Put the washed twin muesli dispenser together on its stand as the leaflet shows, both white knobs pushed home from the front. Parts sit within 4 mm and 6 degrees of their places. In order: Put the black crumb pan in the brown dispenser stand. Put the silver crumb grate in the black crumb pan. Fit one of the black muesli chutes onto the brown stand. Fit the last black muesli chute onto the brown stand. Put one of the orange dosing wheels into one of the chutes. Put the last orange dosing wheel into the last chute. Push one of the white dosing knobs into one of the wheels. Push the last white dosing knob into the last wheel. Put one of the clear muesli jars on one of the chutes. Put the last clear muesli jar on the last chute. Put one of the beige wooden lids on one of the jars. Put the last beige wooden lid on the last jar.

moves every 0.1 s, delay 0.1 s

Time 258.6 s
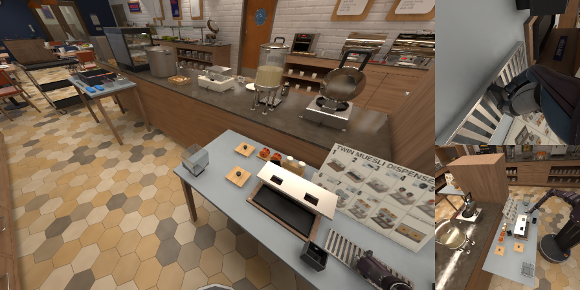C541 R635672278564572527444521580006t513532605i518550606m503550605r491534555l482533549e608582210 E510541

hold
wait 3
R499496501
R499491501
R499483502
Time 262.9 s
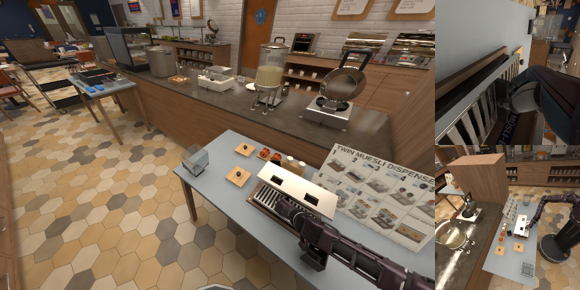C541 R572659328547568557418510556004t515535605i519553608m504551606r491534555l482533549e602594241 E510541

R499498498501499500500
R499499498
R501503501501499499500
R504507505
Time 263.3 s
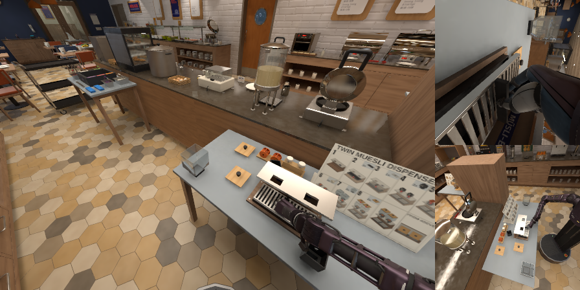C541 R572659328546567558417510555004t515535605i519553608m504551606r491534555l482533549e602594241 E510541

R505509507
R505508507
R504507506
R503506504
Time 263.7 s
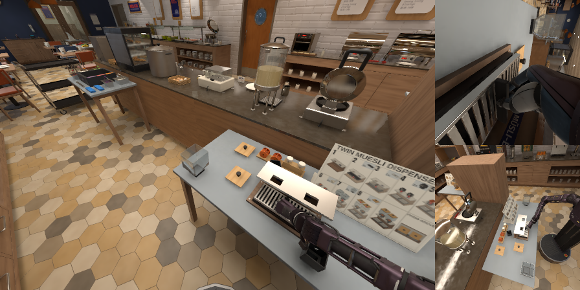C541 R574662330547567558417510555004t515535605i519553608m504551606r491534555l482533549e601596243 E510541

R501506502
R500506501
R499507500
R498507500
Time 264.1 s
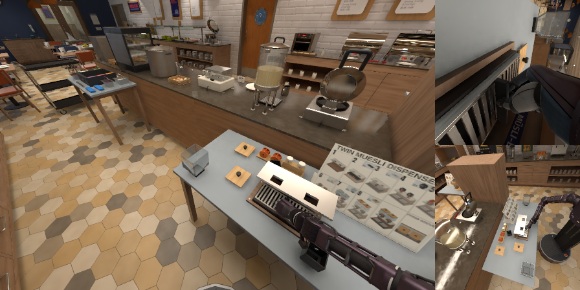C541 R575665331547567558417510555004t515535605i519553608m504551606r491534555l482533549e600598243 E510541

R498507500
R499506500
R499504499
R499502499
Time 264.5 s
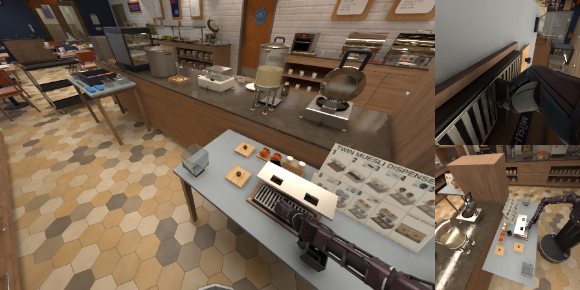C541 R575668331547567558417510555004t515535605i519553608m504551606r491534555l482533549e598600243 E510541

hold
hold
R499499500
hold
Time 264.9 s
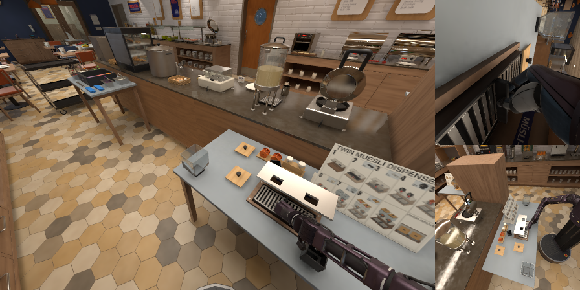C541 R575668331547567558417510555004t515535605i519553608m504551606r491534555l482533549e598600243 E510541

hold
Rt498501499i499494499m500495498
Rt501500500i500499500m500499500
R498495498t500498500i500502500m500502500
R497489497t500498500i499505500m500505500
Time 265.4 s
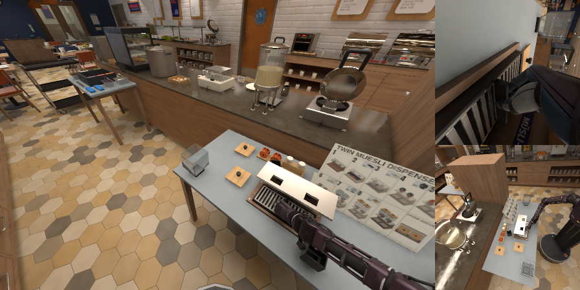C541 R575668331547567558417510555008t516532605i518553608m504551607r491534555l482533549e598600243 E510541

R496483495t499490499i499509498m500511499
R495480494t498489499i500505498m501506499
R496486495t498492499i502501498m501501499
Rt498497500i502497500m501497500
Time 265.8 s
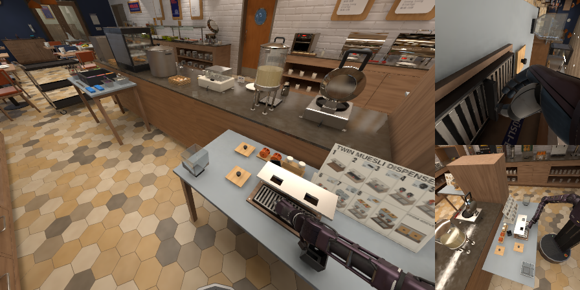C541 R573661329547567558417510555024t514523604i518559606m504559606r491534555l482533549e601596242 E510541

R499499500i501497500m501497500
hold
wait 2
R493491499500501501500t500495500i501505500m500506500
R486481499499502502500t500483500i501517500m500517500
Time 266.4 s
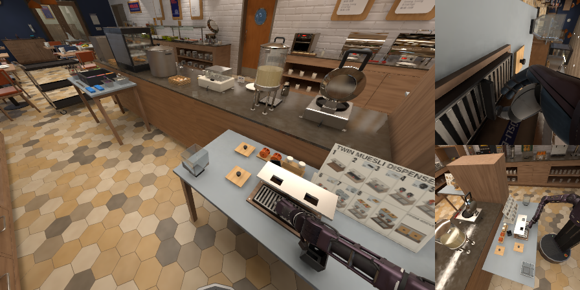C541 R573661329547567558417510555021t513522605i519557606m505556606r491534555l482533549e602596242 E510541

R478470501498506503500t500472500i500528500m500528500
R474465504496509505500t500476499i500521499m500524499
R471460509495512508500i500513499m500514499
R473459514494514509500t500495499i500504499
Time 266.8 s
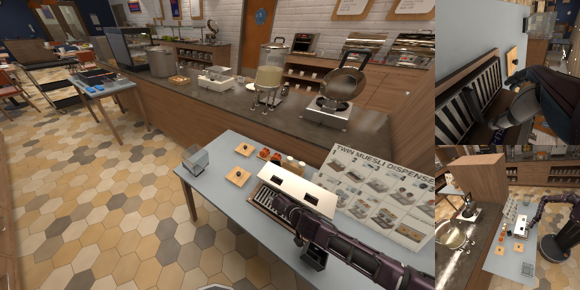C541 R565650330548571552422508562075t513495605i520582606m506583606r491534555l482533549e602593246 E510541

R479463518494514509500
R485469521495514509500
R490476524496514509500
R493481526496514509500
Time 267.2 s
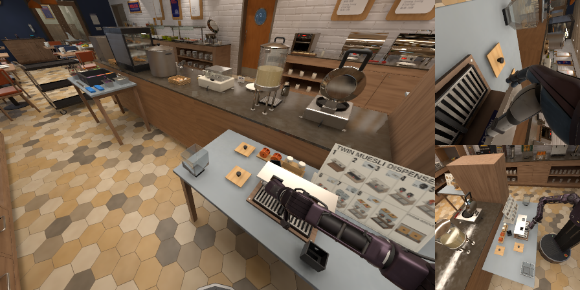C541 R558637336546580537434504575080t512493604i520585605m506585605r491534555l482533549e598593256 E510541

R496485529496514510500
R498488531496515511500e486497526
R500491533497515511500
R501492534497516511500
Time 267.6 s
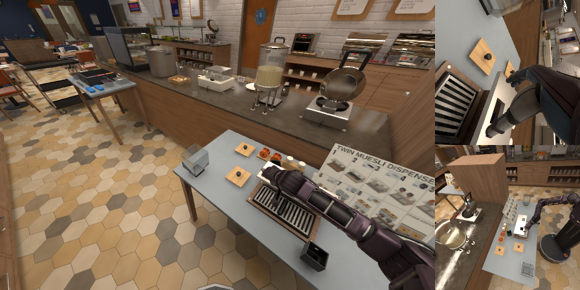C541 R557632347541588524449500586080t512493604i520585605m506585605r491534555l482533549e592592267 E510541

R501494533498515511500
R501495530498514510500
R501496525499512508500
R501497520499510506500
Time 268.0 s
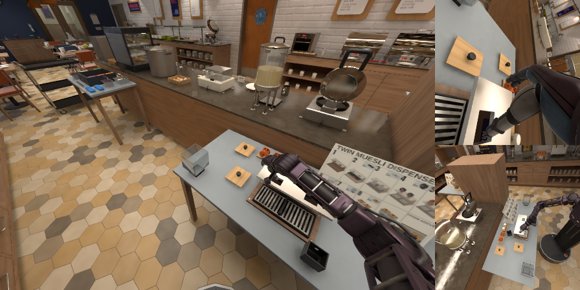C541 R558630360531594513467498594080t512493604i520585605m506585605r491534555l482533549e585592275 E510541

R500497515500507505500
R500498511500505503500
R499498506
hold
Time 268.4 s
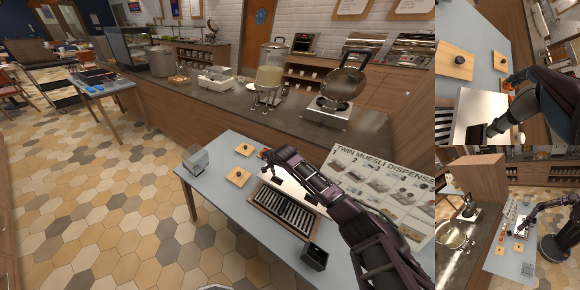C541 R558629365526596510476497597080t512493604i520585605m506585605r491534555l482533549e582592279 E510541

R499499500501500500500
hold
hold
B504498500
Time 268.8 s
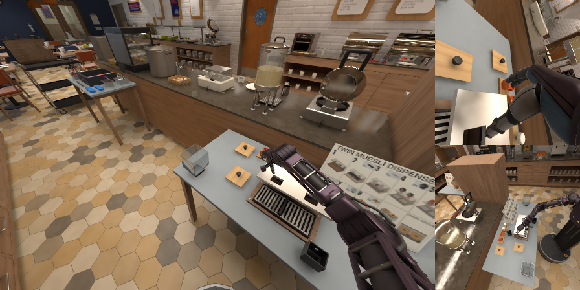C541 R558629366526596510477496597080t512493604i520585605m506585605r491534555l482533549e582592279 E510541

B513492500
B527484500
B539477500
B548472500
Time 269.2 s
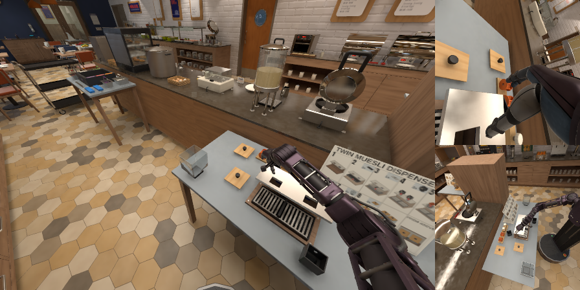C541 R559629366527596511477496597080t512493604i520585605m506585605r491534555l482533549e585592282 E510541

B549471500
B546473499
B537478499
B525485500
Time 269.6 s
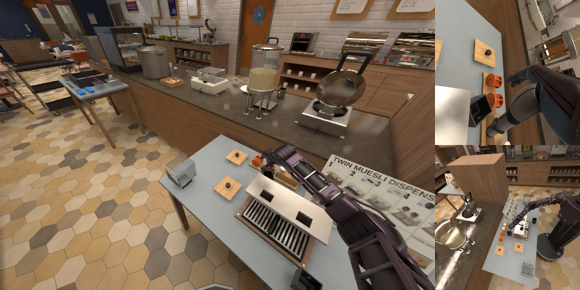C541 R558630365526596510477496597080t512493604i520585605m506585605r491534555l482533549e582592279 E510541

hold
hold
hold
hold
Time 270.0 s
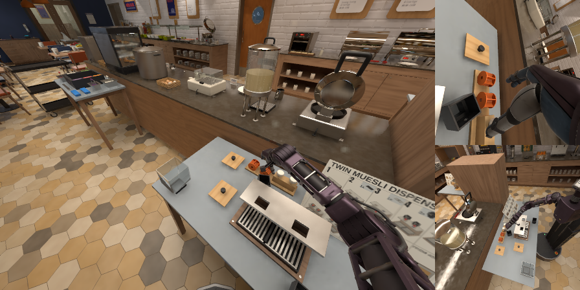C541 R557629365526596510476496597080t512493604i520585605m506585605r491534555l482533549e582592278 E510541

hold
hold
hold
hold
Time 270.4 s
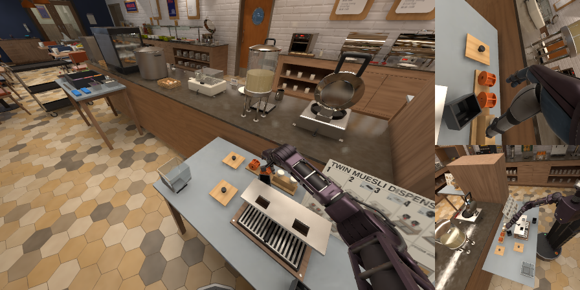C541 R558630366526596510477496597080t512493604i520585605m506585605r491534555l482533549e581592278 E510541

hold
hold
hold
R499499499500503502500
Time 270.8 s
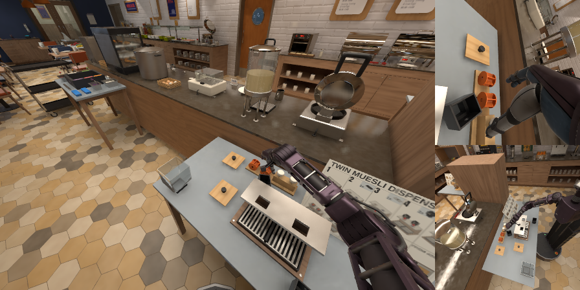C541 R558629366526596510476496597080t512493604i520585605m506585605r491534555l482533549e582592279 E510541

R499500499500506504500
R500501500499510507500
R500504500499512509500
R501507499500515511500
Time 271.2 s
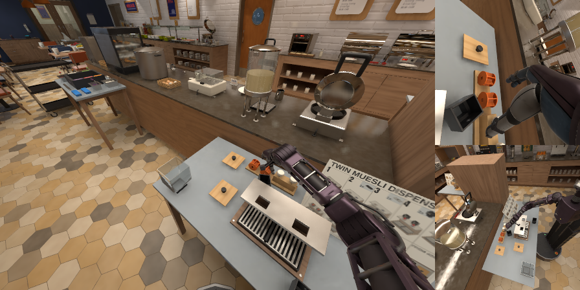C541 R558630366521598507486496599080t512493604i520585605m506585605r491534555l482533549e581593279 E510541

R501512499500516511500
R502517498501515511500
R502522498501513510500
R502526498501510508500
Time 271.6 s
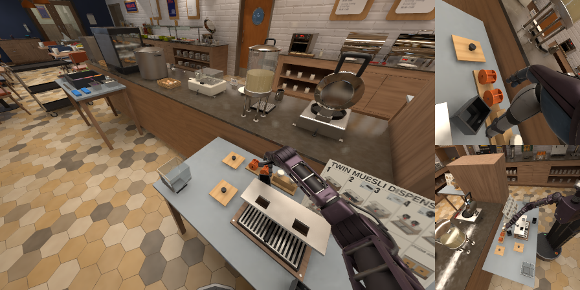C541 R558635365507600505506495600080t512493604i520585605m506585605r491534555l482533549e579597277 E510541

R501527499501508505500
R500524499500505503500
R500518499
R499509499
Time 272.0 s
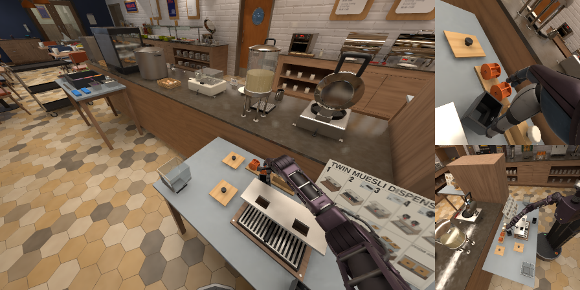C541 R559645365501600505516495599080t512493604i520585605m506585605r491534555l482533549e576601276 E510541

hold
R499499499
hold
hold
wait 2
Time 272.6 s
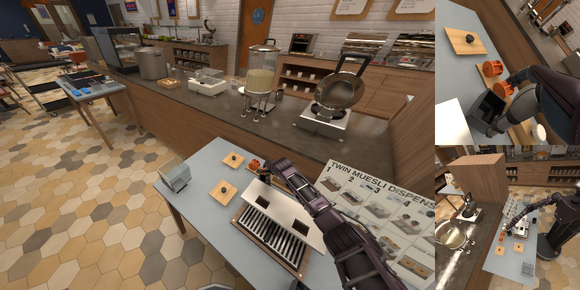C541 R559647365501600505516495599080t512493604i520585605m506585605r491534555l482533549e576601275 E510541

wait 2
R500496500501500503500
R501493500502500506500
R502494499503501511500
R502497499503501514500
R502498499502501514500
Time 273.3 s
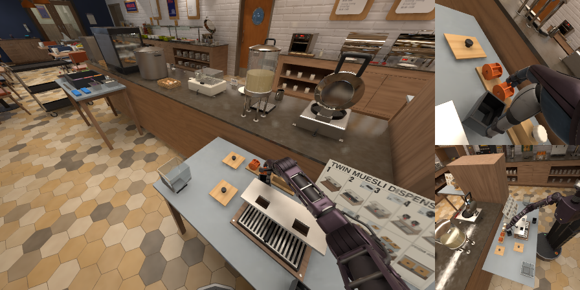C541 R559645365491599508517494598080t512493604i520585605m506585605r491534555l482533549e578601273 E510541

R502499500502500512500
R502503500501500508500
R502507500501501505500
R500506500
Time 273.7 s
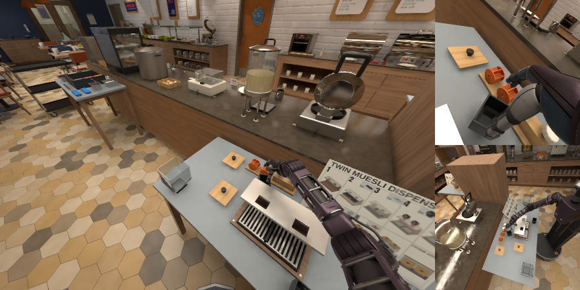C541 R560646366477597510519495598080t512493604i520585605m506585605r491534555l482533549e579602272 E510541

hold
R499500499
hold
hold
hold
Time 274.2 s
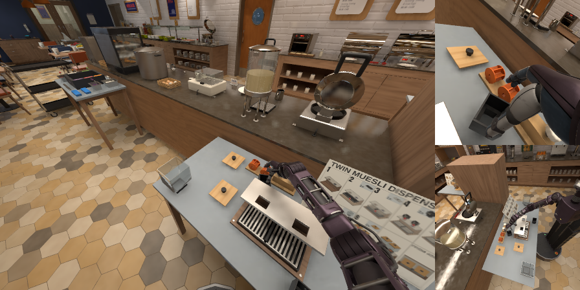C541 R560647366475596510519495598080t512493604i520585605m506585605r491534555l482533549e579602272 E510541

R498510499500499500500
R497520499
R497527499
R499525499
R499521499
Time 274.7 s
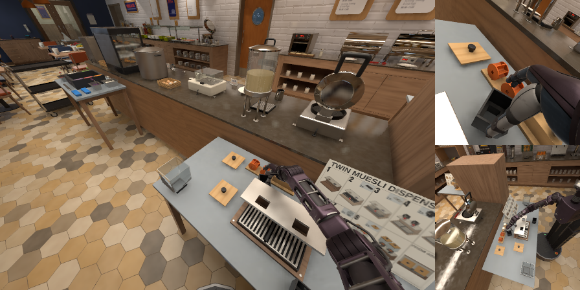C541 R560654366475596510518495598080t512493604i520585605m506585605r491534555l482533549e576605272 E510541

R500515499
R499508499
hold
hold
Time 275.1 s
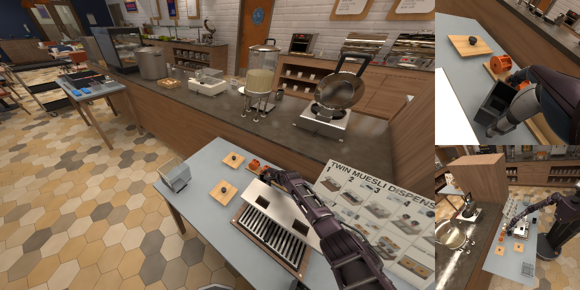C541 R560660365475596510518495598080t512493604i520585605m506585605r491534555l482533549e574606273 E510541

hold
Rt500506500i500495500m500495500
hold
Ri500496500m500495500
Rt500504500i500496500m500495500
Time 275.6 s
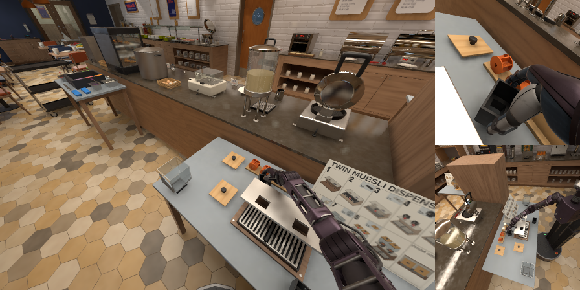C541 R560660365475596510519495598070t513498605i520581605m505581605r491534555l482533549e574606273 E510541

Rt500505500i500496500m500495500
Rt500506500i500496500m500495500
Rt500501500i500496500m500495500
Rt501517500i499492500m500492499r500500499
Rt502536495i499484500m499484498r500500497l501500498
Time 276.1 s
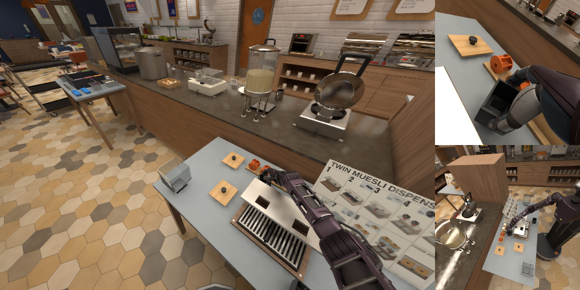C541 R560660365475596510519495598063t513500604i520576605m505576605r491534555l482533549e574606273 E510541

Rt504551486i498477498m499477495
R499497500t504549487
R499493500t504549485i499474497m500475494r500500498l500500498
R500485500r500500498
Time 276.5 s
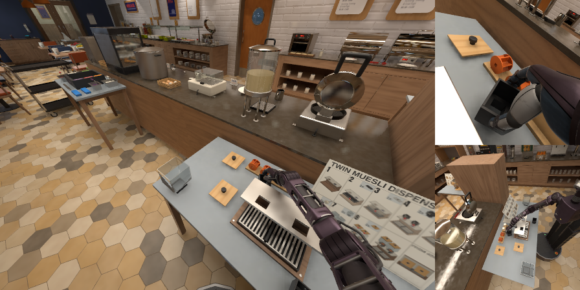C541 R560660366475596510519495598060t513504605i519576605m505576605r492534553l482533548e574605273 E510541

R500478499t503549485r500500498l500500498e511493498
R499474499
R499476499r500500498l500501498
R499483499
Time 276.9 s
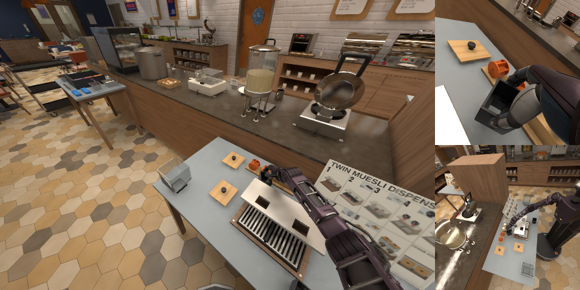C541 R560652366475596510519494598059t512504605i520576605m506576605r492533550l482533545e578603272 E510541

R499491499
Rt505549485m499474494r500501498l500501498
hold
hold
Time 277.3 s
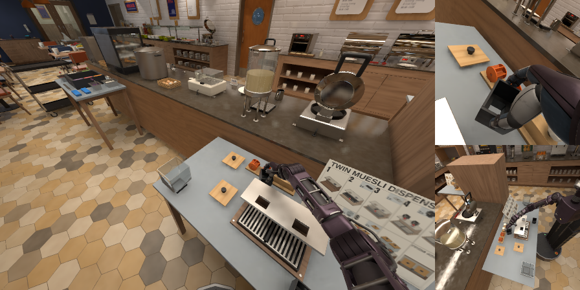C541 R560649365475596510519495598059t512504605i520576605m506576605r492534548l482535543e579603272 E510541

R504490497500501500500
R510479494500503500500r500501500
R520469490500507500500
R527465486500511500500
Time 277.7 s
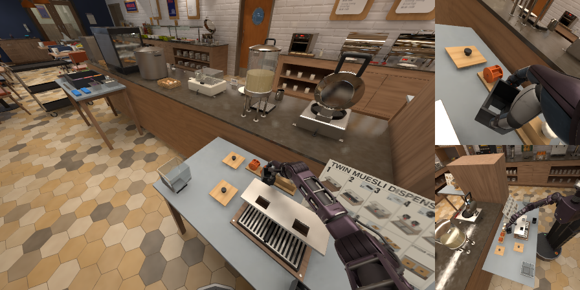C541 R564642364476596511523495597059t512504605i520576605m506576605r492535547l482535543e583601270 E510541

R532461483500515500500
R535458481500517500500r500501499
R536457481500518500500
R536458481499519500500
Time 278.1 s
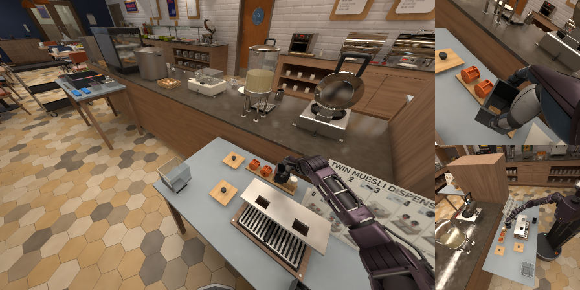C541 R577627357478596516543495590059t512504605i521576605m506576605r492536547l482535542e591597263 E510541

R534461482499518500500
R530464484500517500500e519479491
R524470487500515499500e518477493
R519476490500513500500e516477495
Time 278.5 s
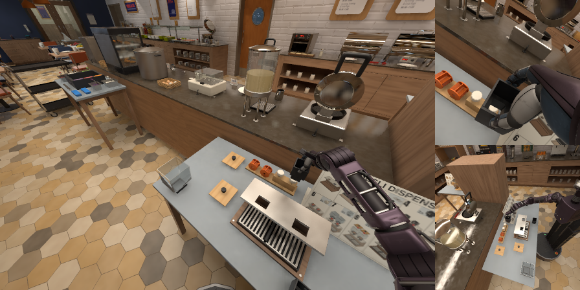C541 R590614351483596520562495578059t512504605i521576605m506576605r492536547l482535542e598590259 E510541

R513483492499509500500e511483497
R509488494500506500500t506549485i497474497e508487497
R504493497
hold
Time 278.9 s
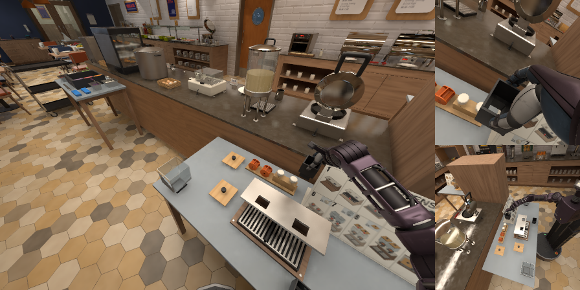C541 R594609349485596522570495572059t514504605i519576605m506576605r492536547l482535542e602584258 E510541

hold
hold
E491502
E468507
E438514
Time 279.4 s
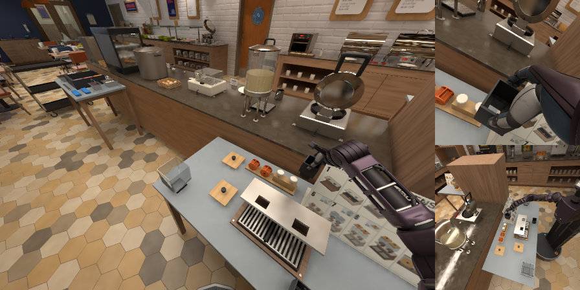C541 R592609350484596521568495573059t515504605i519576605m505575605r492536547l482535542e601584260 E509541

R499499499t502549485m499475494 E415519
E413519
E434514
hold
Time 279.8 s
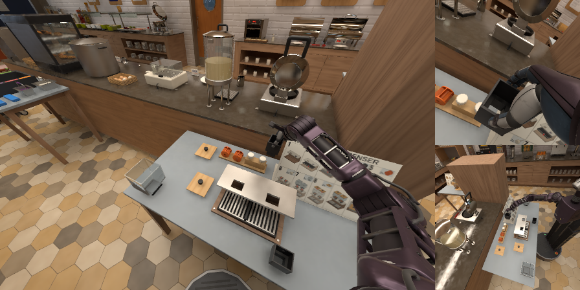C545 R550607375478596515542495591059t514504605i519576605m504576605r492536547l482535542e586583291 E491545

hold
hold
hold
hold
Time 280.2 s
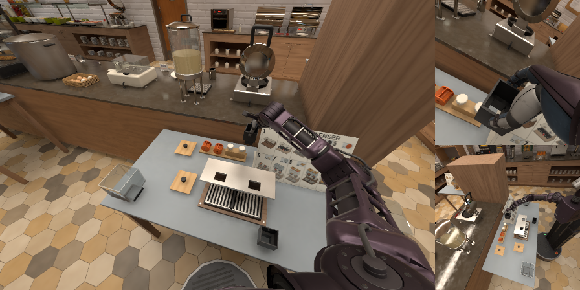C546 R536607379477596513534495594059t514504605i519576605m504576605r492536547l482535542e580582299 E486546

Rt502548485i500474497
hold
B500503499
B500509496
B501518493
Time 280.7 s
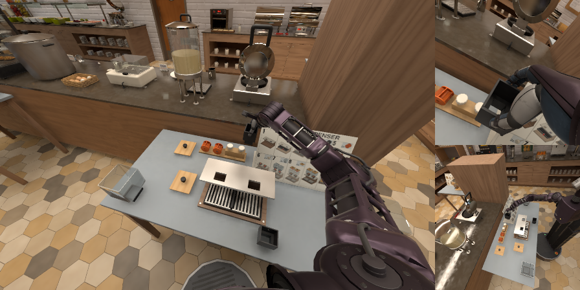C546 R536607379477596513534495594059t512504605i520576605m505576605r492536547l482535542e579583299 E486546

B502527489
B503536486
B503543482
B504550479
